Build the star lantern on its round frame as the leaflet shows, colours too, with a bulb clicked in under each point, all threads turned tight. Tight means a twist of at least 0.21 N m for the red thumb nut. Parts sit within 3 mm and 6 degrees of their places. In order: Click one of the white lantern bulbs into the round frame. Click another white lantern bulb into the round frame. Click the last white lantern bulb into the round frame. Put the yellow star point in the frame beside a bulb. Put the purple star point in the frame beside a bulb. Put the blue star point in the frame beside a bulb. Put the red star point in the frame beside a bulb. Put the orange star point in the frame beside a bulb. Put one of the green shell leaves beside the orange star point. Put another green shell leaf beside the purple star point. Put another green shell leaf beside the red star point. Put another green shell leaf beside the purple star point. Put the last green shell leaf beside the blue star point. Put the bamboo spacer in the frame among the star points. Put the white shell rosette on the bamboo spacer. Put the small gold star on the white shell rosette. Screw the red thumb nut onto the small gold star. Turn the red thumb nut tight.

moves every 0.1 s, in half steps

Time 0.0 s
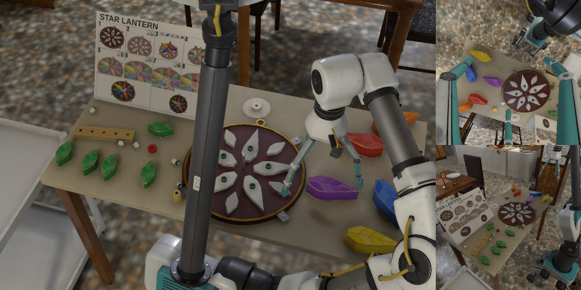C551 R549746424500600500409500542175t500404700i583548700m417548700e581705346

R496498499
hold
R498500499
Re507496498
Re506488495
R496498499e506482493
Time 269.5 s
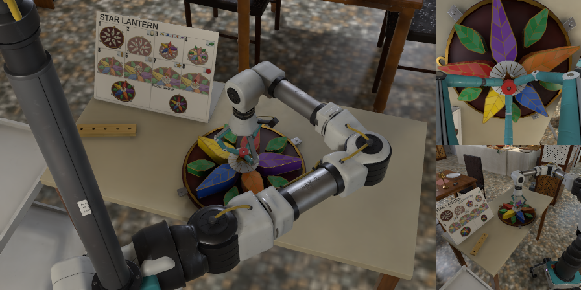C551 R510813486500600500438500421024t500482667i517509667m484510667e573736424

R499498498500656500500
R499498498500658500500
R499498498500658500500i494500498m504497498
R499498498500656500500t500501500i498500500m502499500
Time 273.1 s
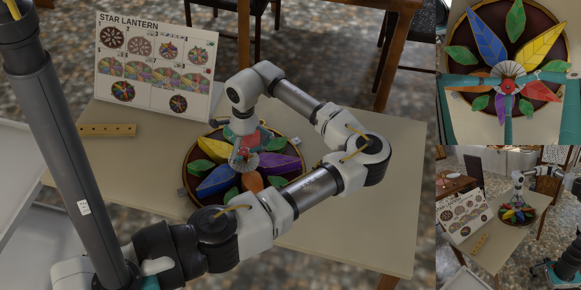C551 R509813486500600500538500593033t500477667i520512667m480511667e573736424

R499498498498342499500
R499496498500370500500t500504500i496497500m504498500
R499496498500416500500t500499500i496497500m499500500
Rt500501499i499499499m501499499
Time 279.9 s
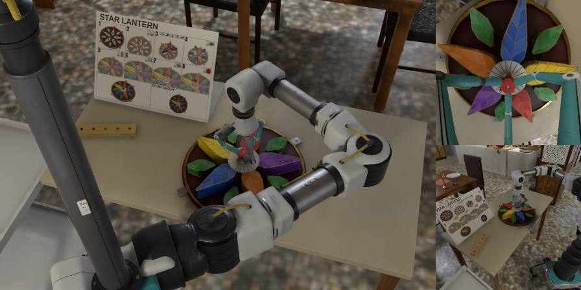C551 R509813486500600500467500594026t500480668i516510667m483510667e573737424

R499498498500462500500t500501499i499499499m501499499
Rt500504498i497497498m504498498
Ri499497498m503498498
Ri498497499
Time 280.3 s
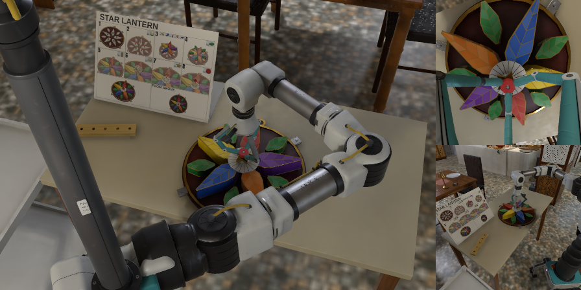C551 R509813486500600500458500591025t500481667i515510667m484510667e573737424

R499496498501508498500
R499496498501550498500m503498499
R499496498500598500500i497496498
R499498498500636500500e502494501
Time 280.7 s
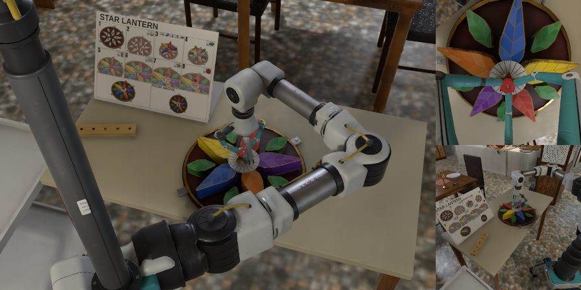C551 R509813486500600500488500599024t500481667i516509667m484510667e573737424

R499498498502652501500
R499496498502656501500
R497496497502658501500t500504498i496497498m502496498
R497496497500658500500t500505498m503496498
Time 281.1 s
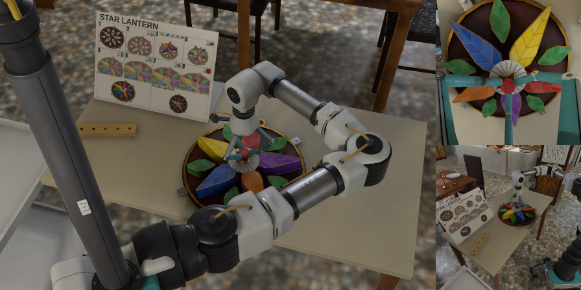C551 R510813486500600500561500579024t500481667i516509667m484510667e573736424

R497498497500658500500i495496498
R497498497500658500500
R497498497500658500500
R497498497500658500500
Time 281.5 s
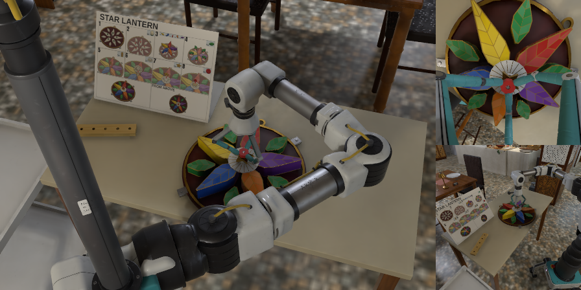C551 R510813486500600500600500502024t500481667i515509667m484510667e573737424

R496498499501658498500
R496498499501658498500
R496498499501658498500e502496501
R496498499502658501500
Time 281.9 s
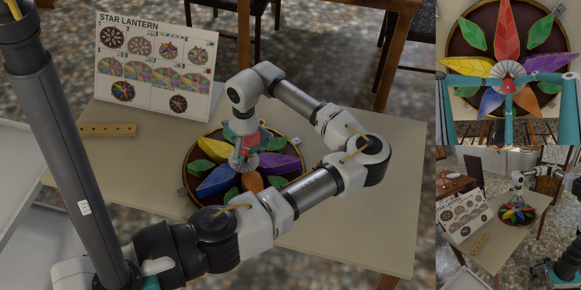C551 R510813485500600500555500417024t500482667i516509667m484510667e573737424

R496496499502658501500
R496498499500658500500
R496498499500658500500
R496498499500658500500
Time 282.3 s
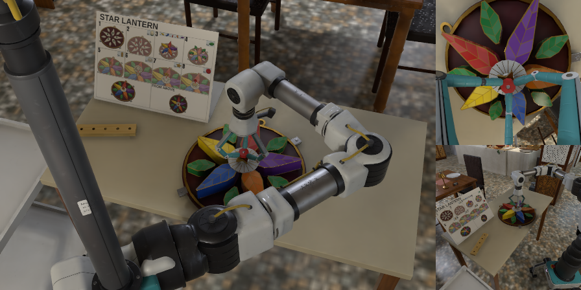C551 R509813485500600500469500405024t500481667i516509667m485510667e573736424

R498498499501656498500
R498498499500656500500
R498498499500658500500
R498498499500658500500i494497497m502495498
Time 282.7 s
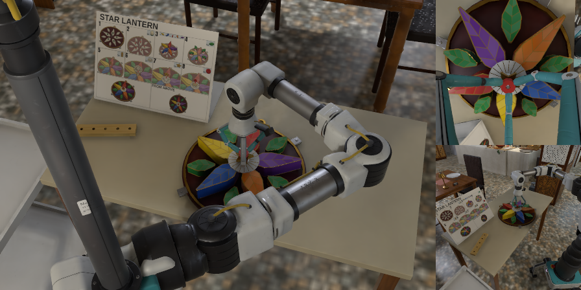C551 R509813485500600500407500464024t500481667i516509667m485510667e573737424

R498498499500658500500t500503498i496498497m502496498e502494501
R498498499500658500500t500501499i499499499m501499499
R500496500500650500500t500499500i501500500m500501500
R501496498500608500500m499501500
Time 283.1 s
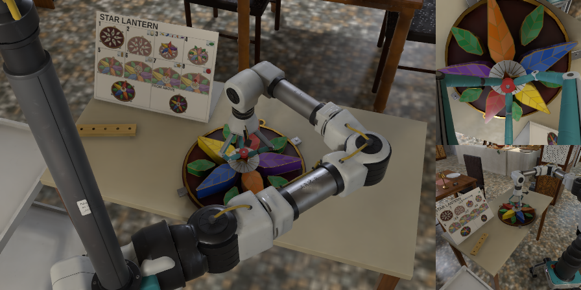C551 R509813486500600500412500548026t500480667i517509667m484511667e573736424

R499498498500560500500t500499500i502501500m498501500
Rt500498500i502502500m497501500
Rt500497500i502502500m497501500
Rm498501500
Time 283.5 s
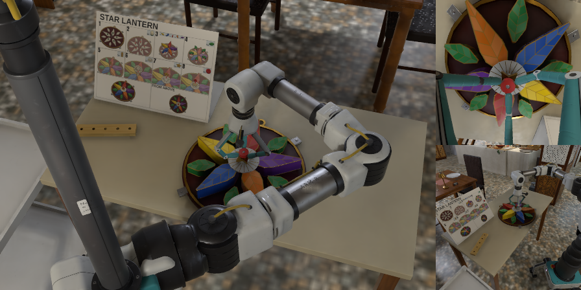C551 R509813486500600500422500562032t500477668i519511667m481512667e573736424

Rt500499500i501501500
R499496498500474500500m499500500
R499496498500426500500
R499496498500382500500
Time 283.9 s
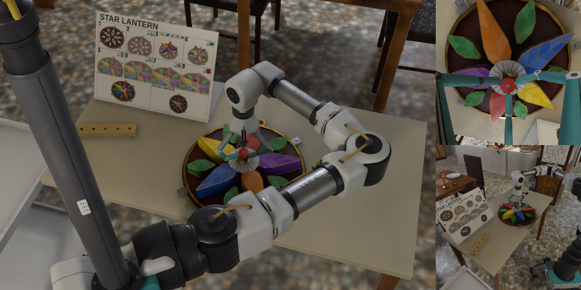C551 R509813486500600500410500544034t500476668i520512667m480512667e573736424

R499498498500354500500
R499498498500346500500
R499498498501342498500
R499496498501342498500
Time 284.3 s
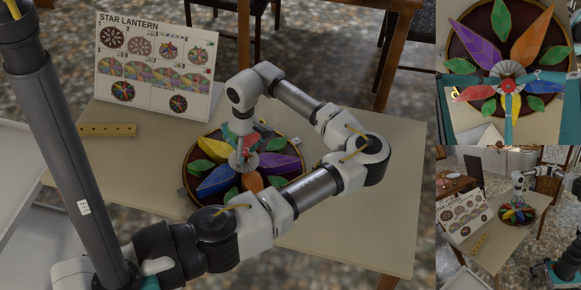C551 R509813486500600500409500459034t500476668i520512667m480512667e573737424

R499496498500342500500
R499496498500342500500
R499498498500342500500
R499498498500342500500e505494497
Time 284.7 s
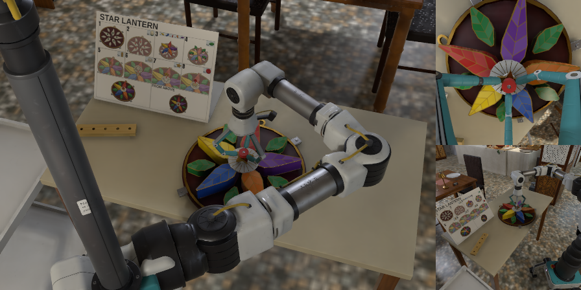C551 R509813486500600500464500407034t500476668i520512667m480512667e573737424

R499498498500344500500
R499496498500344500500
R499496498500342500500
R499496496500342500500
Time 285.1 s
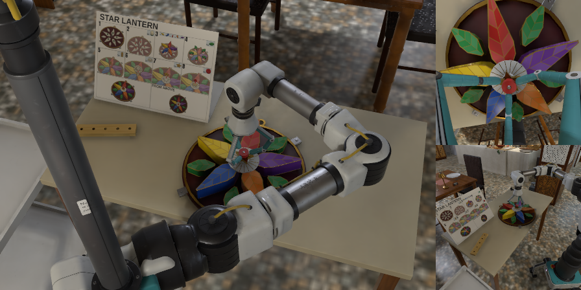C551 R509813486500600500559500420034t500476668i520512667m480512667e573736424

R499496498500342500500
R499498498500342500500
R499498498500342500500
R499498498500342500500
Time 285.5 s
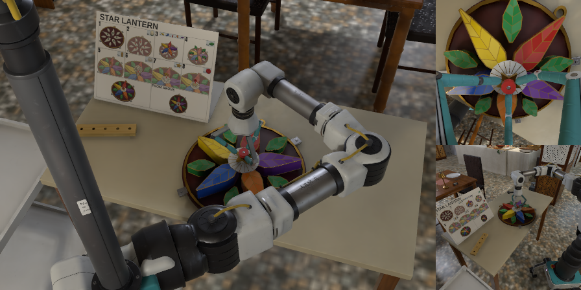C551 R509813486500600500600500496034t500476668i520512667m480512667e573737424

R499496498500342500500
R499496498500342500500
R499498498500342500500e502494499
R499498498500342500500
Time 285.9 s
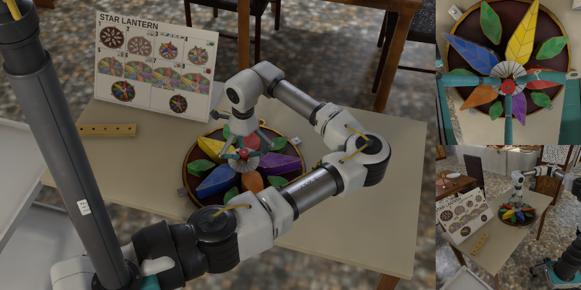C551 R509813486500600500573500568034t500476668i520512667m480512667e573737424

R499496498500344500500
R499496498500344500500t500505500i496498500m504497500
R499498498500342500500
R499498498500368500500t500505500i496497500m504497500
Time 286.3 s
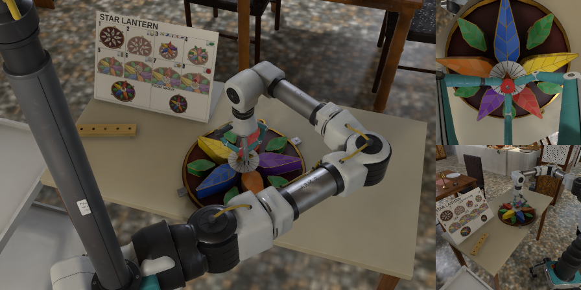C551 R509813486500600500493500600028t500479668i517510667m482510667e573736424

R499498498500416500500t500500499i496497500m500501500
Rt500501499i500499500m501501500
Rt500504498i497498498m504498498
Rt500505498m505497498
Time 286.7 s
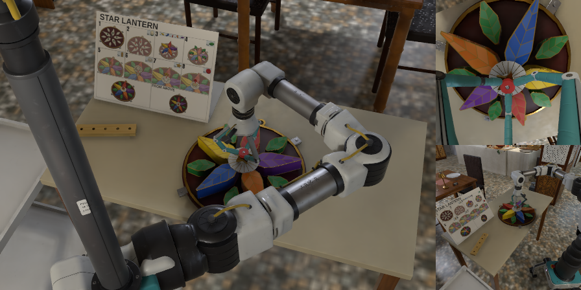C551 R509813486500600500458500591025t500480667i515509667m483510667e573736424

Rm503498498
R499496498501508498500m503498498
R499496498501550498500
R499496498500598500500
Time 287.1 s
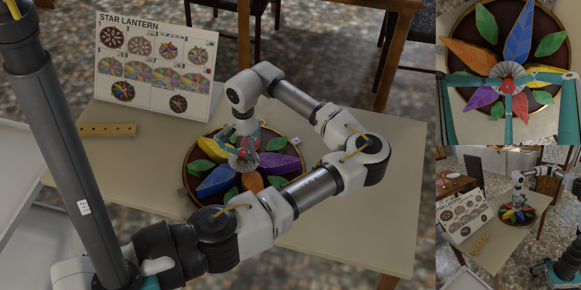C551 R509813486500600500470500596025t500481667i515509667m484510667e573737424

R499496498500636500500
R499496498500652500500
R499496498500656500500i497498498m503496498
R499496498502656501500t500504498i496497498
